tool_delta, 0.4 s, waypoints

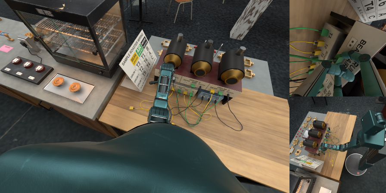R 163 701 545, 30 71 64, 31 -70 64, 31, tips 0 30 106, 18 10 150, -18 10 151. Base. Head 19 60. Camera 852, 0 87 49, 100 0 0

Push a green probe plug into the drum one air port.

R499497498500499501503t500500499i506503499m495503498 B500500500
